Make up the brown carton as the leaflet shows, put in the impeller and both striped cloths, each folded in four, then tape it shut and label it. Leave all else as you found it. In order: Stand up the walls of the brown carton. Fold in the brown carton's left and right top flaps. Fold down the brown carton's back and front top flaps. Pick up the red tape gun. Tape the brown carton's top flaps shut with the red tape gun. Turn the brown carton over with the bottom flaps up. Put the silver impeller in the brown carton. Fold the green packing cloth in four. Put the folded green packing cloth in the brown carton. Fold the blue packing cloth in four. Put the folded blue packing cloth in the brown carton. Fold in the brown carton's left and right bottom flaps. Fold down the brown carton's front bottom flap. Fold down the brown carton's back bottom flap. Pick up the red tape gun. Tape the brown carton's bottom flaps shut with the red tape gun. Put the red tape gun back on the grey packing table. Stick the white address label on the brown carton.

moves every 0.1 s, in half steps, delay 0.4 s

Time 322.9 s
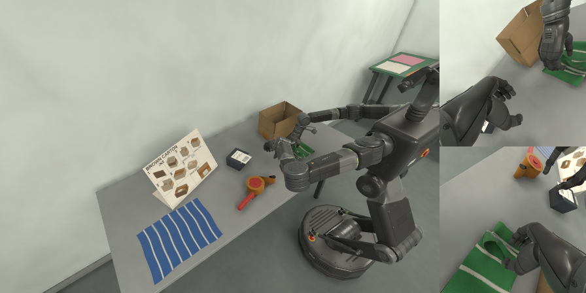C542 R608761512523597513417526451034t515522624i521572625m504572625r487572622l472574609e692697521 L563738483498600509517509402044t515482624i521423625m504424625r487423621l472421609e561670380

R494496494494500510500i500505500m500505500l500505500
hold
hold
hold
hold
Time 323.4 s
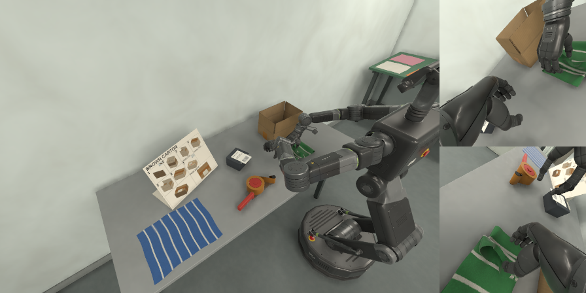C542 R605760511514599508415516450049t515515624i521579625m504579625r487580622l473582610e695699521 L563738483498600509517509402044t515482624i521423625m504424625r487423621l472421609e561670380

R519492495493500512500t500496500i500504500m500504500r500504500l501503500
R535484490486500524500t500498500i500502500m500502500r500502500l500502500
R548482488481500533500t500493500i500507500m500506500r500506500l500505499
R546482487482500531500t500498500i500502500m500502500r500502500l500502500
R538494485485500526500t500493500i500506500m500506500r500506500l500506498
R530504483488500521500t500497500i500502500m500502500r500502500l500502499
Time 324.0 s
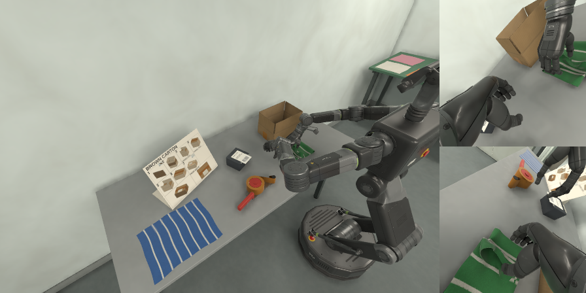C542 R606760510508600504414509450058t515510624i521584625m504584625r487585622l473587610e697701522 L563739483498600509517509402044t515482624i521423625m504424625r487423621l472421609e561670380

R525514480489500519500t500493500i500507500m500507500r500506500l500505498
R524514482490500517500i500505500m500505500r500505500
R515514486491500511500e526516492 L503498499
R503514490
R495514493
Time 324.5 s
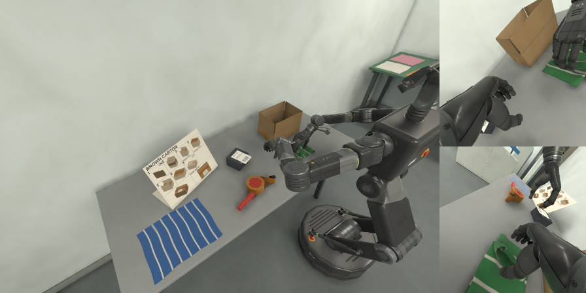C542 R614758506485599492415483450071t515504625i521590625m504590625r487590622l473590609e717710525 L564738483498600509517509402044t515482624i521423625m504424625r487423621l472421609e561670380

R491514492
R486508492
R483504490
R478500490
R476498489
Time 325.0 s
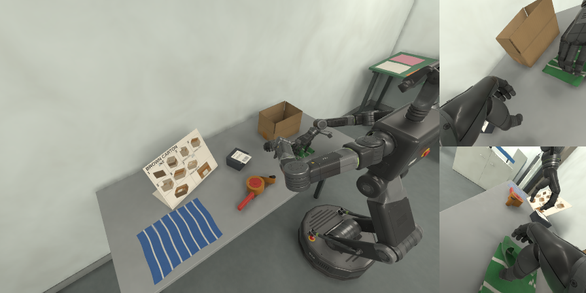C542 R616762503479597487416475451080t515499624i521594625m504594625r487595622l472595607e722714523 L563739483498600509517509402044t515482624i521423625m504424625r487423621l472421609e561670380

R475498491
R475498491
R477498496
R479498500
R481498505
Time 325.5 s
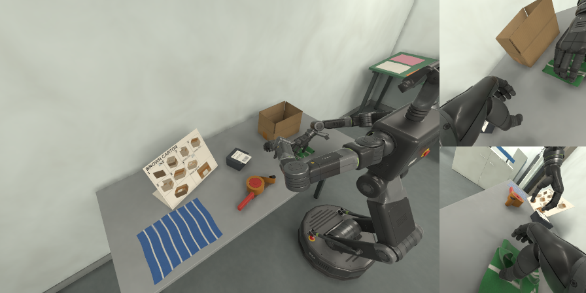C542 R610763501479597487416475451080t515499624i521594625m504594625r487595622l472595607e717715521 L563739483498600509517509402044t515482624i521423625m504424625r487423621l472421609e561670380

R481498505
R479496504
R479496504
R480496507
R482498511
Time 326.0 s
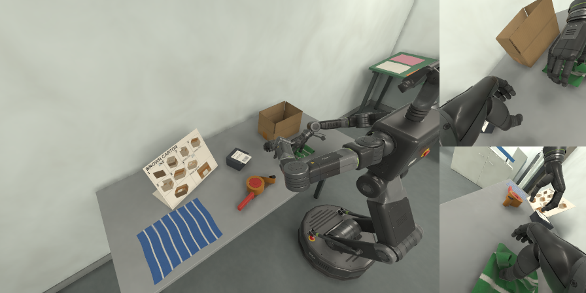C542 R604763500479597487416476451080t515499624i521594625m504594625r487595622l472595607e711715519 L563739483498600509517509402044t515482624i521423625m504424625r487423621l472421609e561670380

R483498513
R483496513
R483496513
R484496512
R491496508
